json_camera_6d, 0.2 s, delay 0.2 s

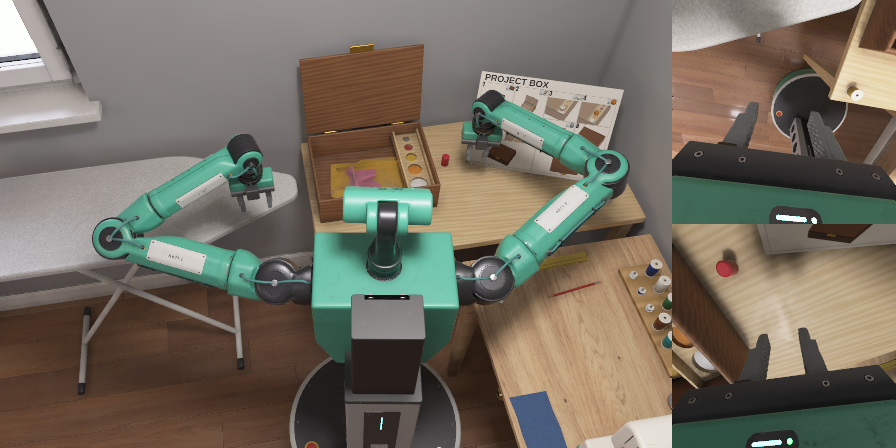R 423 -204 1954, 1 58 82, 99 9 -8, 34. L -213 -52 1729, 3 58 82, 99 -15 7, 60. Base. Camera 2430, -3 -58 -82
{"right": {"position": [0.423, -0.204, 1.954], "rotation": [0.122, -0.812, 0.571, 0.992, 0.093, -0.080], "gripper": 0.034}, "left": {"position": [-0.213, -0.052, 1.729], "rotation": [-0.158, -0.804, 0.573, 0.987, -0.147, 0.067], "gripper": 0.060}, "base": [0.000, 0.000, 0.000]}

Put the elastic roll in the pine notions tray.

{"right": {"position": [0.526, -0.184, 1.952], "rotation": [0.247, -0.794, 0.556, 0.969, 0.193, -0.156], "gripper": 0.048}, "left": {"position": [-0.213, -0.052, 1.729], "rotation": [-0.158, -0.804, 0.573, 0.987, -0.146, 0.067], "gripper": 0.060}, "base": [0.000, 0.000, 0.000]}
